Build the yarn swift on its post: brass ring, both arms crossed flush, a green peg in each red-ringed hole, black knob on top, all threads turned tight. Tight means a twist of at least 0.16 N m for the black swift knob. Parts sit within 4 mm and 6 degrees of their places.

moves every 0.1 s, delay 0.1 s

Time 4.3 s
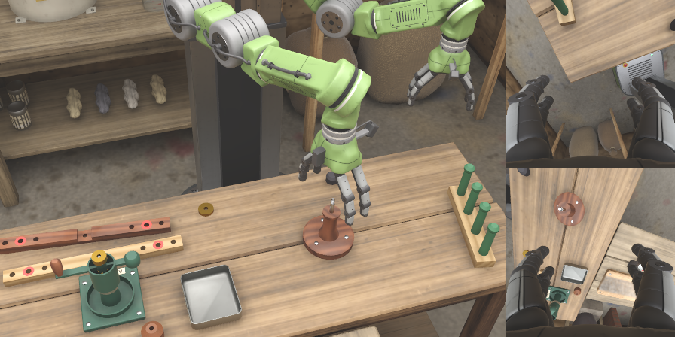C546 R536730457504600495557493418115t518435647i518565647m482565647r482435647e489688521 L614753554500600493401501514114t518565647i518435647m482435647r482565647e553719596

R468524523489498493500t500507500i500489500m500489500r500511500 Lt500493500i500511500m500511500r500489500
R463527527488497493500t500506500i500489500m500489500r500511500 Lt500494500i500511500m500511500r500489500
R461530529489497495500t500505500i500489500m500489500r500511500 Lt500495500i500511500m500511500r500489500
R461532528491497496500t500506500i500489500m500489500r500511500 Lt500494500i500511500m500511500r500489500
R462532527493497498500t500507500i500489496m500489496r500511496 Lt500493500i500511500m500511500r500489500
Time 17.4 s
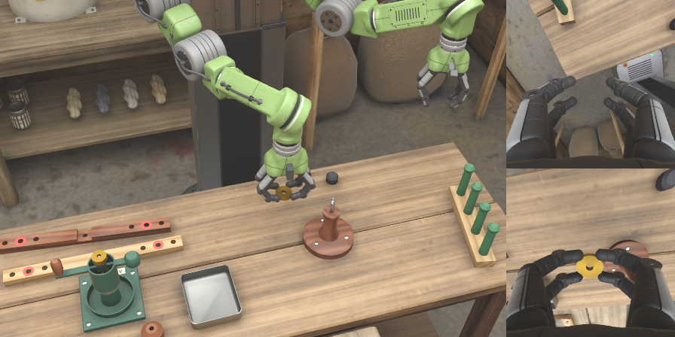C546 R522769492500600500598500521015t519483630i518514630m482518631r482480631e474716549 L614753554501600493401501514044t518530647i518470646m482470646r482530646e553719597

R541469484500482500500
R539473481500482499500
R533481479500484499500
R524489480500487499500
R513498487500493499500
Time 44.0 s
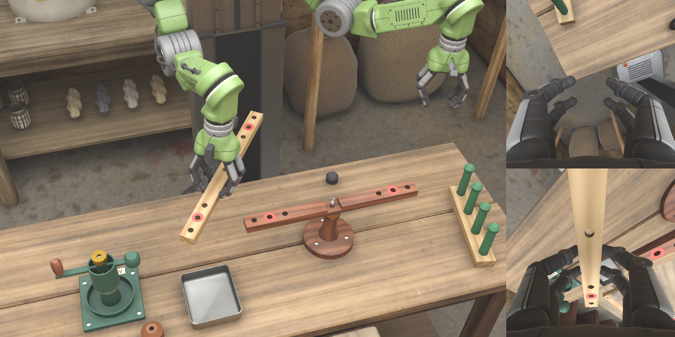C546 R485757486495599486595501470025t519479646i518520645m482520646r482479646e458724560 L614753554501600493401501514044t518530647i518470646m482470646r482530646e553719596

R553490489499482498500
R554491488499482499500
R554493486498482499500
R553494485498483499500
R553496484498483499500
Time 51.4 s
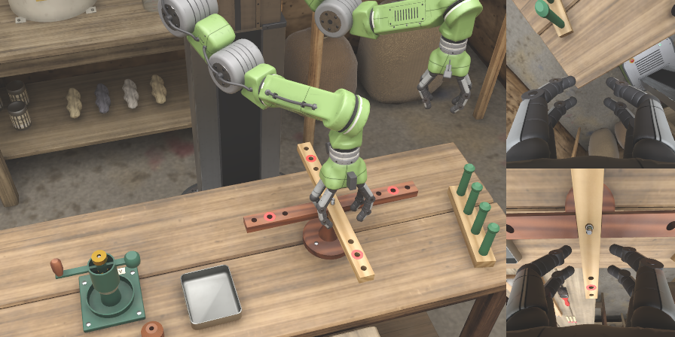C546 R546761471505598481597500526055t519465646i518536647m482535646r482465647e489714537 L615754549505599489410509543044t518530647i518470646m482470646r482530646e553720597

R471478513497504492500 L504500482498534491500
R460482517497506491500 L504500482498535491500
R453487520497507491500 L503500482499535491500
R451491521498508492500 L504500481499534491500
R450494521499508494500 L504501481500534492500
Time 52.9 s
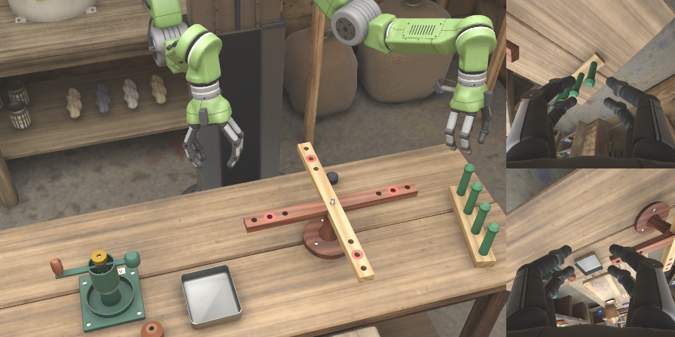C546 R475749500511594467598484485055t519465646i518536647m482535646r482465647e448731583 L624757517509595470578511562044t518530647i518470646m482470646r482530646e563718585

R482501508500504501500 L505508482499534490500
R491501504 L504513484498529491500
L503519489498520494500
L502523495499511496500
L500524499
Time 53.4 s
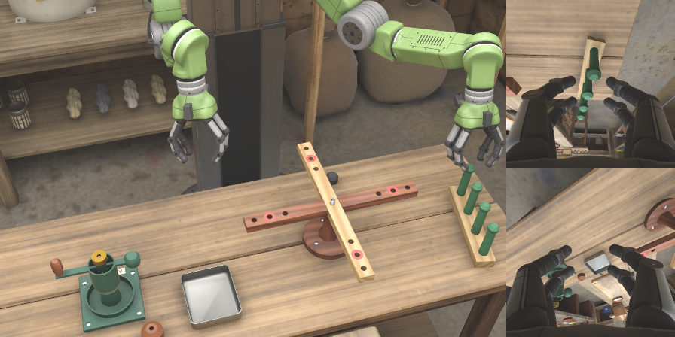C546 R471749502509594467597485482055t519465646i518536647m482535646r482465647e448730587 L627766509507594465598501521044t518530647i518470646m482470646r482530646e566720583

L499520501
L499513502
L499507501
hold
hold
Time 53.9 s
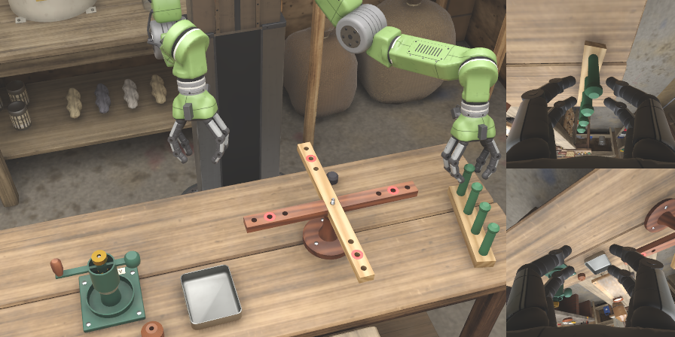C546 R471749502509594467597485482055t519465646i518536647m482535646r482465647e448730587 L627772509507593465598500521044t518530647i518470646m482470646r482530646e566722583

R499499501
hold
L501499501t500494500i500505500m500505500r500495500
L503500500t500489500i500511500m500511500r500489500
L503500499t500488500i500512500m500512500r500488500
Lt500488500i500512500m500512500r500488500
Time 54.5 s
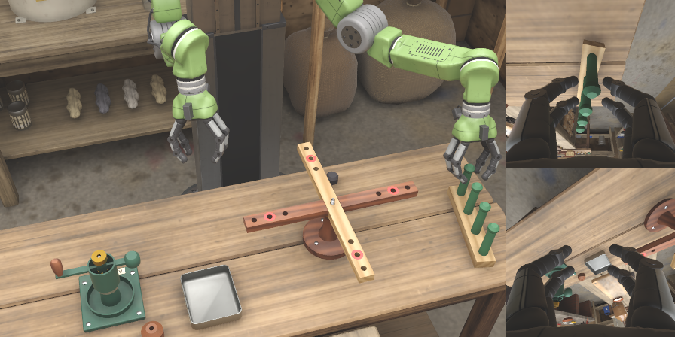C546 R471749503509594467597485482055t519465646i518536647m482535646r482465647e448730587 L628773509507593465598500521027t518521647i518478647m482478647r482522647e566722583

L500499500t500489500i500512500m500512500r500488500
Lt500496498i500506498m500506498r500494498
Lt500492496i500513495m500512495r500488495
Lt500486493i500521490m500517491r500483491
Lt500484493i500521490m500516492r500484492
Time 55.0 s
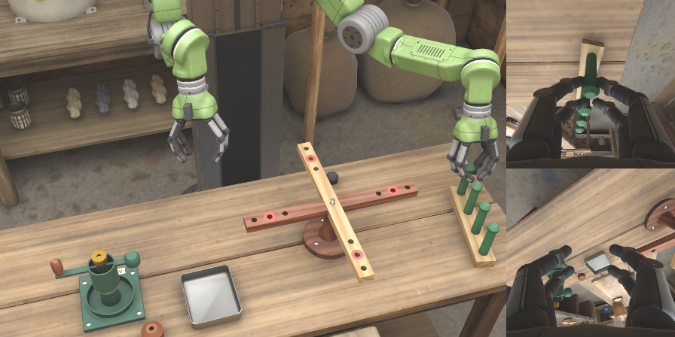C546 R471749503509594467597485482055t519465646i518536647m482535646r482465647e448730587 L628773509507593465598500521014t518515646i518485646m482494643r482506643e567722582

Lt500483493i500522490m500513494r500487494
L499497501t500484493
L499493501
L499487501
L499480501
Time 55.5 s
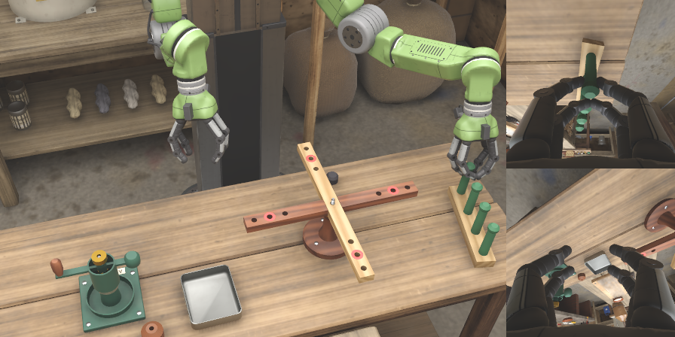C546 R471749503509594467597485482055t519465646i518536647m482535646r482465647e448730587 L628770509507593465598500521013t518514646i518485646m482494643r482506643e567721582

L494473496
L486470489500501500500
L477469481500502500500
L470469475500502500500
L466470471500502500500
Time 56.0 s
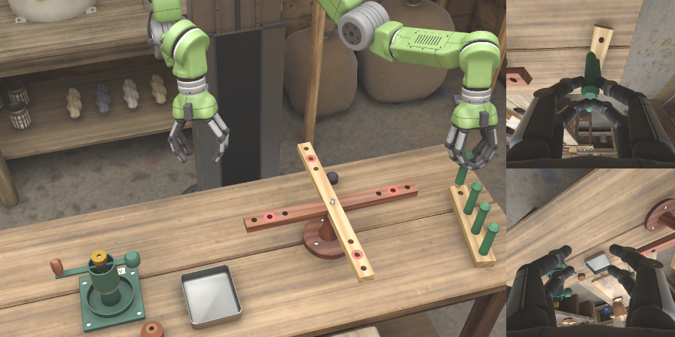C546 R471749503509594467597485482055t519465646i518536647m482535646r482465647e448730587 L619755501507593465598500519013t518514646i518485646m482494643r482506643e566717579

L463472470500503500500
L462475469500503500500
L462477469500503501500
L462479468500503501500
L462481468499503500500
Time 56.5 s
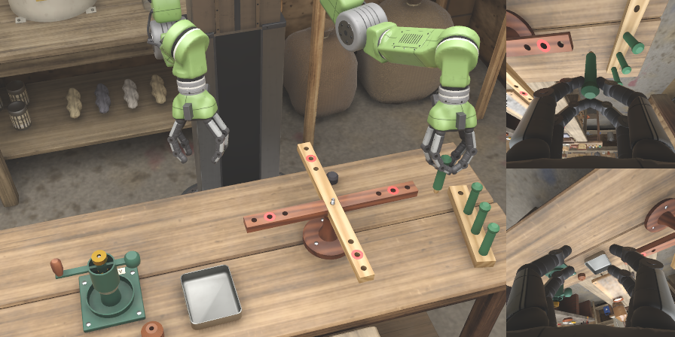C546 R471749503509594467597485482055t519465646i518536647m482535646r482465647e448730587 L599742484505593465599500514013t518514646i518485646m482494643r482506643e563712569

L461483467499503500500
L460485467500503500500
L460487467500503501500
L460489467499503501500
L459492466499503500500e488488475
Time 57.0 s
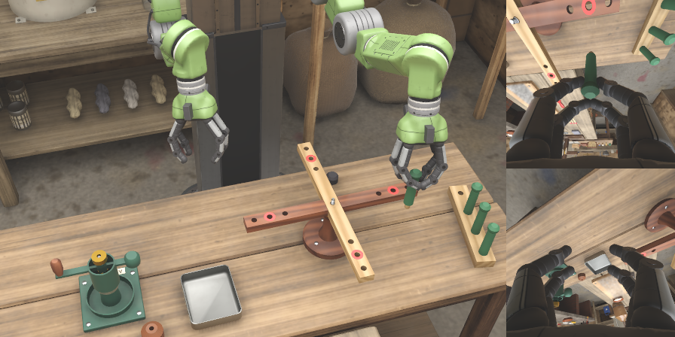C546 R470749502509594467597485482055t519465646i518536647m482535646r482465647e448730587 L578735465503593465600500509013t518514646i518485646m482494643r482506643e558706556

L459496466499503500500e487487475
L463501469499503500500e488489478
L469507475
L479510483499502501500
L490509492
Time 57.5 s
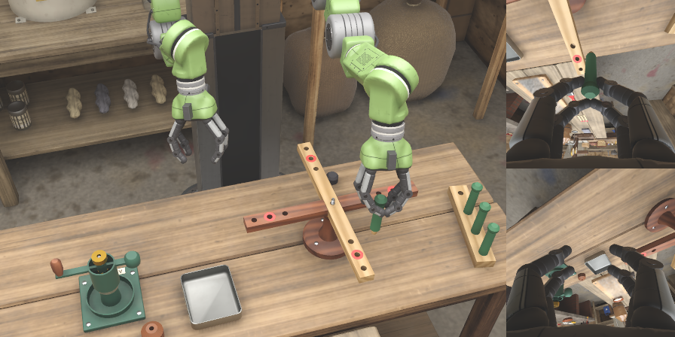C546 R470749502509594467597485482055t519465646i518536647m482535646r482465647e448730587 L559737450502593464600500504013t518514646i518485646m482494643r482506643e552701545

L497506499
hold
hold
L501499501
hold
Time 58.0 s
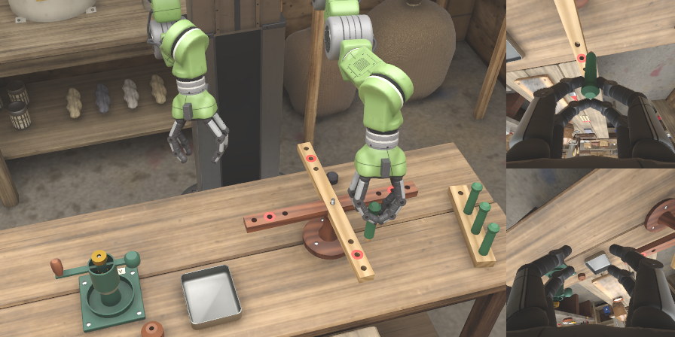C546 R470749503509594467597485482055t519465646i518536647m482535646r482465647e448730587 L559738449501593464600500504013t518514646i518485646m482494643r482506643e551702545

hold
hold
hold
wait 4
L498500499
L494501496
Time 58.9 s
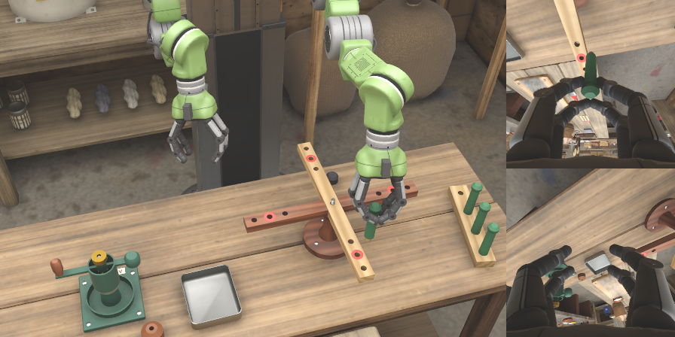C546 R470749502509594467597485482055t519465646i518536647m482535646r482465647e448730587 L559738449501593464600500504013t518514646i518485646m482494643r482506643e551702545

L490502493500500499500
L489503490
L489505491
L491506493499500500500
L495510497
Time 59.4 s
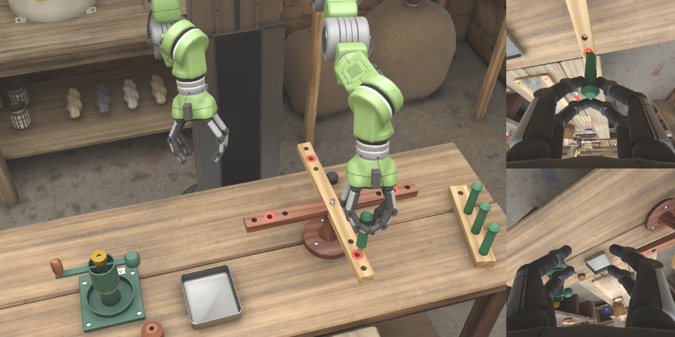C546 R470749502509594467597485482055t519465646i518536647m482535646r482465647e448730587 L553741444502593464600500504013t518514646i518485646m482494643r482506643e549701542

L499513500
L501514502
L501512502
L500508501
L500504501
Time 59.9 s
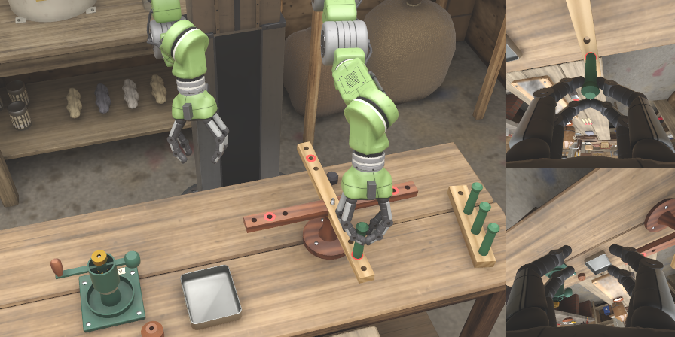C546 R470749503509594467597485482055t519465646i518536647m482535646r482465647e448730587 L553748444502593464600500504013t518514646i518485646m482494643r482506643e549704542

hold
L500500501
hold
hold
Lt500488496i500517493m500509496r500491496
Lt500496499i500506498m500503499r500497499
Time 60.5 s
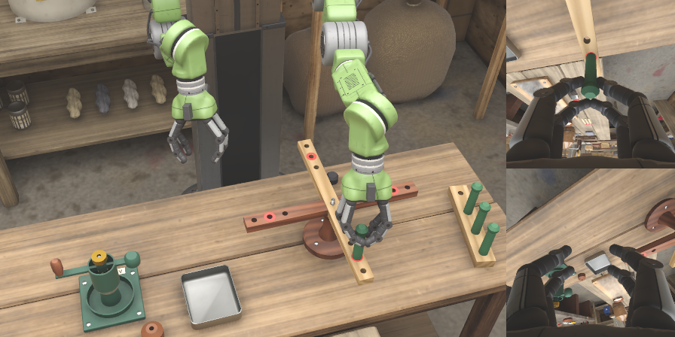C546 R470749502509594467597485482055t519465646i518536647m482535646r482465647e448730587 L553748443502593463600500504013t518514646i518485646m482494643r482506643e549704542

Lt500501500i500499500m500499500r500501500
Lt500501499m500499500r500501500
Lt500502499i500498500m500498500r500502500
Lt500502500i500498500m500498500r500502500
Lt500505500i500494500m500492501r500508501
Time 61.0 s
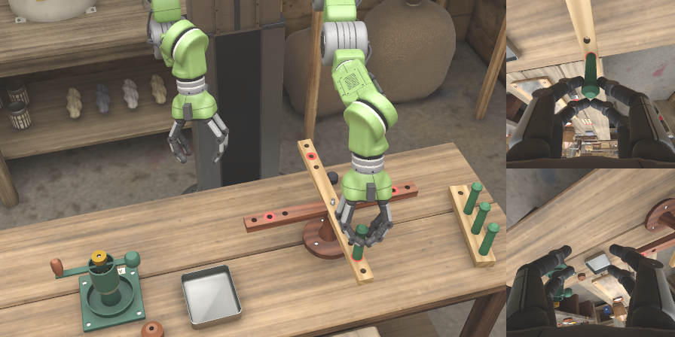C546 R470749502509594467597485482055t519465646i518536647m482535646r482465647e448730587 L553748443502593463600500504018t518516646i518483646m482492643r482508643e549704542

Lt500511500i500489500m500484502r500516502
Lt500512500i500489500m500482503r500518503
Lm500485502r500515502
hold
Lm500495501r500505501
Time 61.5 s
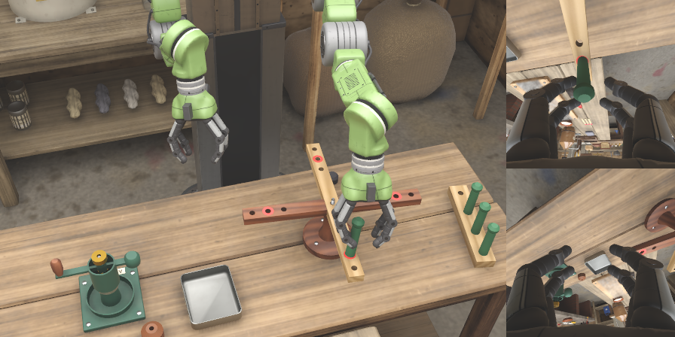C546 R470749502509594467597485482055t519465646i518536647m482535646r482465647e448730587 L553748443502593463600500504042t518529646i518471646m482474646r482526646e549704542

hold
L500496502
L500490502
L500482501
L501475501
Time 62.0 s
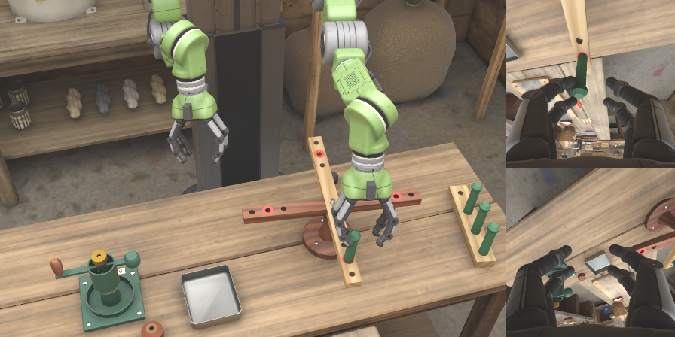C546 R470749502509594467597485482055t519465646i518536647m482535646r482465647e448730587 L553746444502593463600500504044t518530646i518470646m482470647r482530647e549703542

L504473503
L509474507
L519482514501499500500
L529491521502498499500
L538500527502498498500
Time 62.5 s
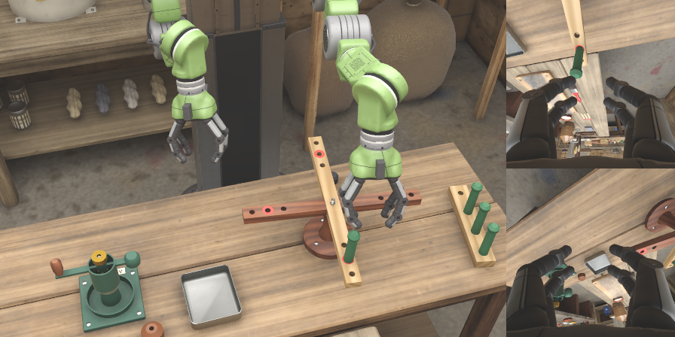C546 R470749502509594467597485482055t519465646i518536647m482535646r482465647e448730587 L559734447502593464600499505044t518530646i518470646m482470647r482530647e552700544

L544506530502498497500
L546510532502498497500
L545512531502498497500
L544514530501497496500
L543515530501497496500e510510520
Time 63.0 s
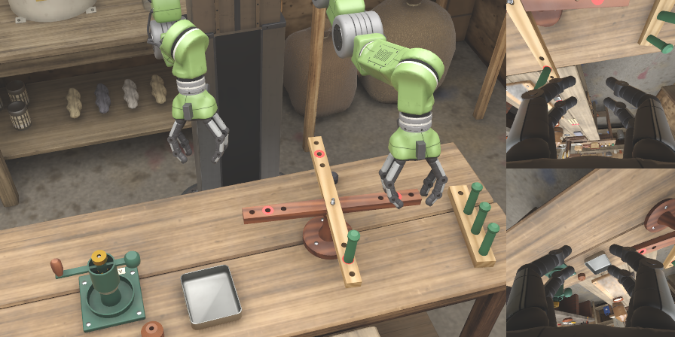C546 R471749503509594467597485482055t519465646i518536647m482535646r482465647e448730587 L582738463508594467599494508044t518530646i518470646m482470647r482530647e559707555

L543517531502498497500e510509520
L543516530501498498500e511508517
L543517530501498499500e511509516
L543518530501498500500e512508514
L543520530501498501500e513507513
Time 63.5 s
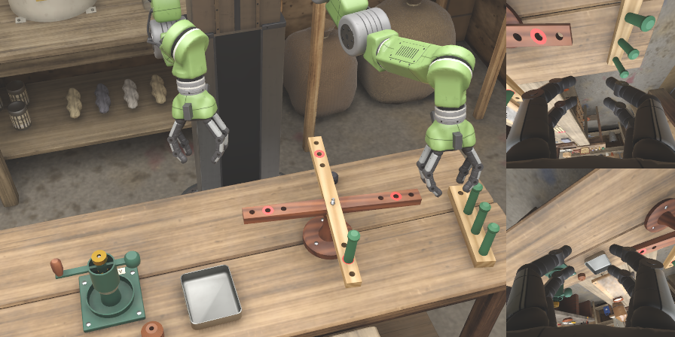C546 R470749503509594467597485482055t519465646i518536647m482535646r482465647e448730587 L606748479513594469599491512044t518530646i518470646m482470647r482530647e566712565

L542521529501498503500e515505511
L539523527500499505500e517503509
L533524523499500505500
L522525516499500504500
L510525509
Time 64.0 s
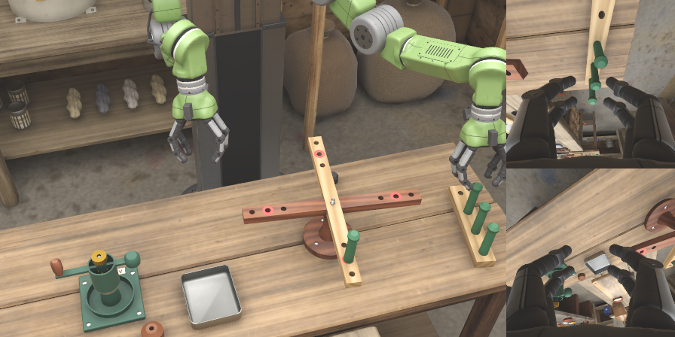C546 R471749503509594467597485482055t519465646i518536647m482535646r482465647e448730587 L627760493506595469599499514044t518530646i518470646m482470647r482530647e574714570

L503524503
L499522501
L498516500
L498509501
L499504501
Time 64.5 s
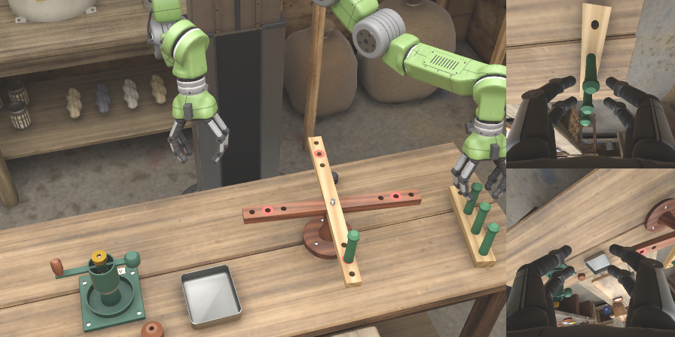C546 R471749502509594467597485482055t519465646i518536647m482535646r482465647e448730587 L628772494505595469599499514044t518530646i518470646m482470647r482530647e574717571

hold
hold
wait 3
L498499500
hold
hold
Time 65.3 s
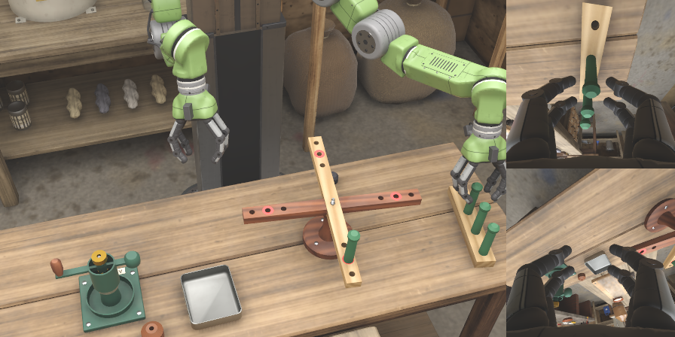C546 R471749503509594467597485482055t519465646i518536647m482535646r482465647e448730587 L628773494505595469599499514044t518530646i518470646m482470647r482530647e573717571

hold
L500499500t500495500i500505500m500506500r500494500
L500499500500499501500t500490500i500511500m500512500r500488500
L500499500t500489500i500512500m500512500r500488500
Lt500489500i500512500m500513500r500487500
Lt500489500i500512500m500508500r500492500
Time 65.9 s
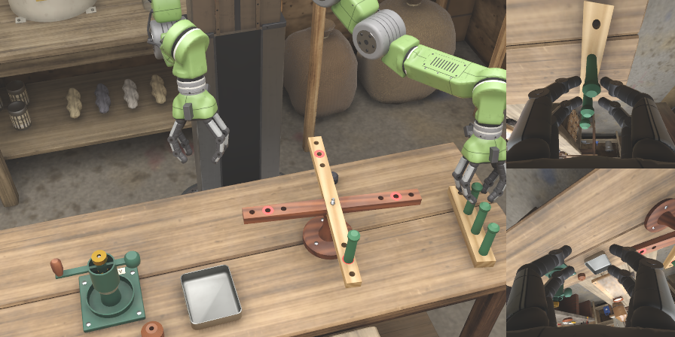C546 R471749503509594467597485482055t519465646i518536647m482535646r482465647e448730587 L628773493504595469599500515021t518518646i518481647m482482647r482518647e574717570

Lt500496500i500505500m500506500r500494500
Li500504498m500504498r500496498
L499500501t500493496i500513494m500511495r500489495
Lt500486494i500520491m500518491r500482491
Lt500484493i500522490m500519491r500481491
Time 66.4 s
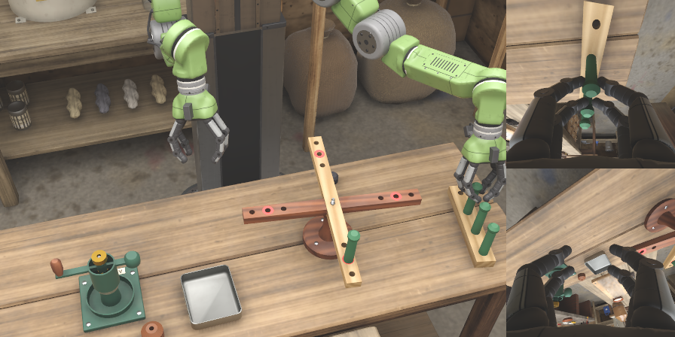C546 R471749503509594467597485482055t519465646i518536647m482535646r482465647e448730587 L628773493504595469599500515014t518515646i518485646m482494643r482506643e574717570

L499495500t500484493i500522490
L499490501t500484493i500522490
L499483501
L498475501
L493464500501501500500
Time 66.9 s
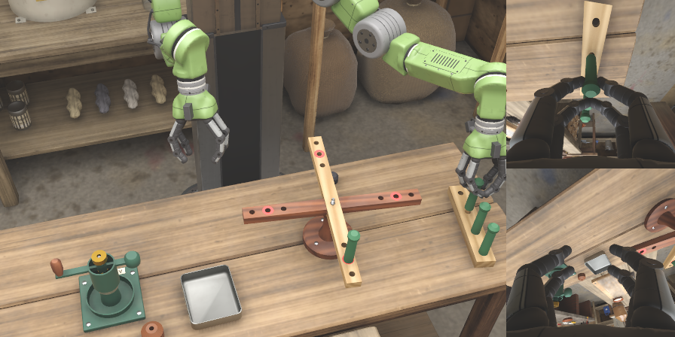C546 R471749503509594467597485482055t519465646i518536647m482535646r482465647e448730587 L628766493505595469599500515013t518515646i518486646m482495643r482505643e574715570

L487456498
L477456497500502500500
L467459498500503500500
L460464499500504500500
L456469500501504501500
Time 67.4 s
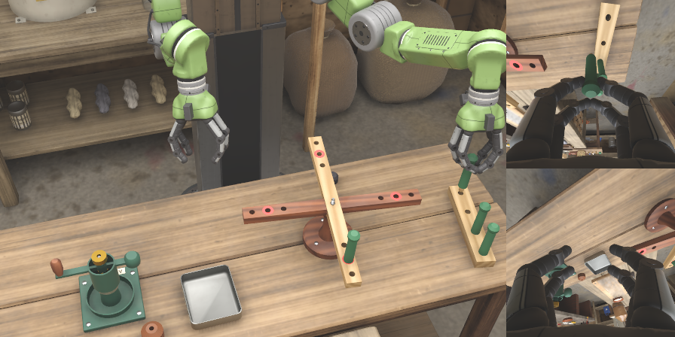C546 R471749503509594467597485482055t519465646i518536647m482535646r482465647e448730587 L615745492504595468599499511013t518515646i518486646m482495643r482505643e569710571

L453474502501504501500
Re500501500 L451478504500505501500e480493510
L449482507500505501500
L448485510501505501500
L448488512501505500500
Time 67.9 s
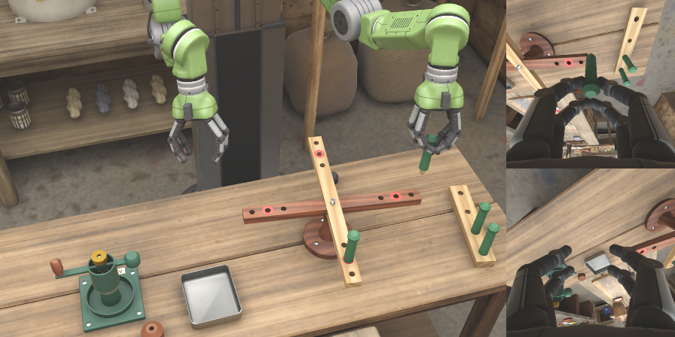C546 R471749503509594467597485482055t519465646i518536647m482535646r482465647e448730587 L589733495501595469600500503013t518515646i518486646m482495643r482505643e558708577

L449490514500505500500
L449493517500505501500e484506518
L449496519501505501500
L450500521501505501500
L452502524500506501500
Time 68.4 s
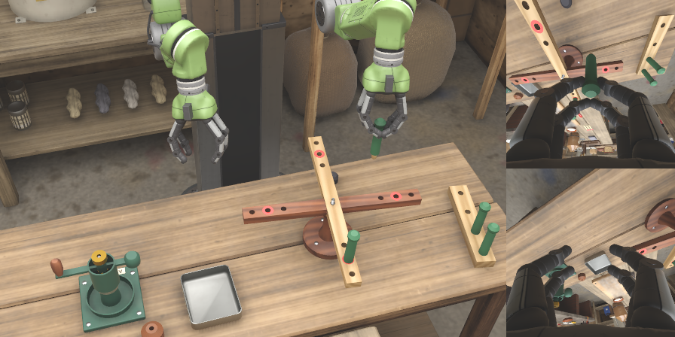C546 R470749502509594467597485482055t519465646i518536647m482535646r482465647e448731586 L562730503499595469600499494013t518515646i518486646m482495643r482505643e549711587

L454506527500506501500
L456510528501505501500
L464514525501504501500e497506528
L473516520
L484514512500502500500
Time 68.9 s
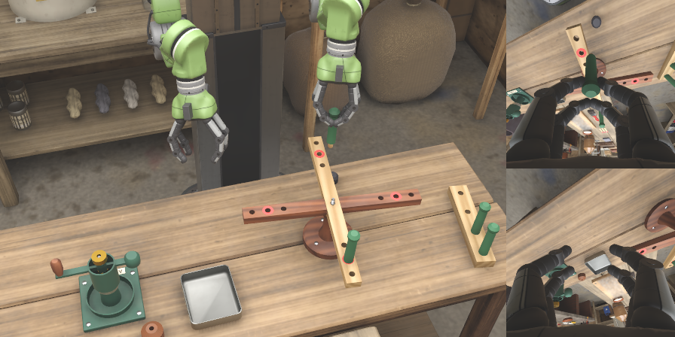C546 R470749503509594467597485482055t519465646i518536647m482535646r482465647e448731586 L541736516496595469599500487013t518515646i518486646m482495643r482505643e546715602

L493510506
R500500500
L500501501501500501500
hold
hold
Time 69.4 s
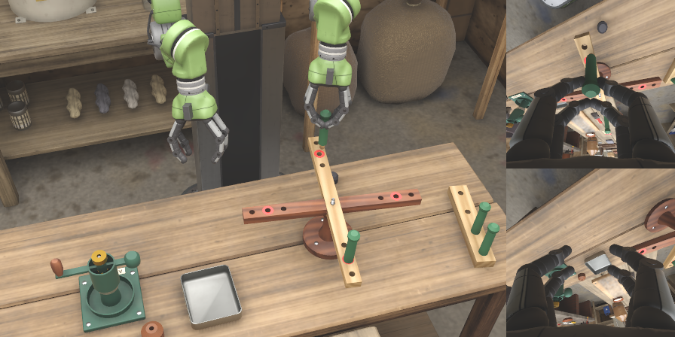C546 R470749502509594467597485482055t519465646i518536647m482535646r482465647e448731586 L540738517495595469599500485013t518515646i518486646m482495643r482505643e547716604

hold
hold
L500500501
L501501501
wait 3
L499499498
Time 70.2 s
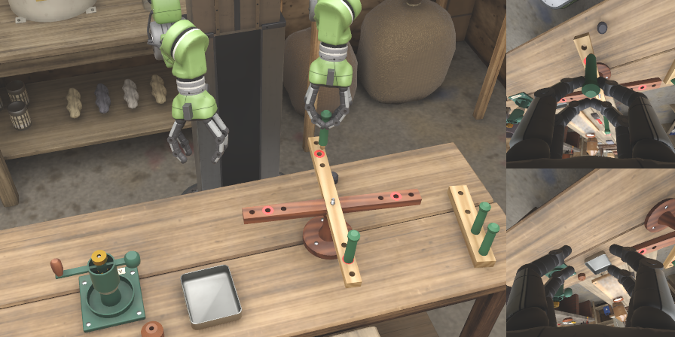C546 R470749503509594467597485482055t519465646i518536647m482535646r482465647e448731586 L540739518495595470599500485013t518515646i518486646m482495643r482505643e547716604

L498498494501500500500
L497498491503500500500
L496499489504500499500
L496500490503500499500
L497503493502500500500
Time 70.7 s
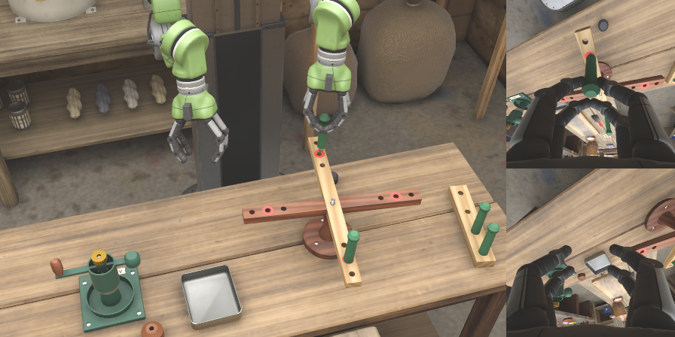C546 R470749502509594467597485482055t519465646i518536647m482535646r482465647e448731586 L538738513496597474599500485013t518515646i518486646m482495643r482505643e546714597

L499508497
L500512500
L500513503
L499512504498500500500
L499510504497500500500
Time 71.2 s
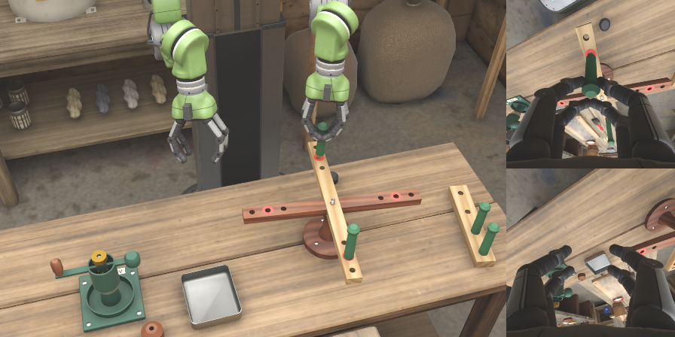C546 R470749503509594467597485482055t519465646i518536647m482535646r482465647e448731586 L538744512496597474599501485013t518515646i518486646m482495643r482505643e546717598

L500507505496500499500
L500505505496500499500
L500503504497500500500
hold
L500500501
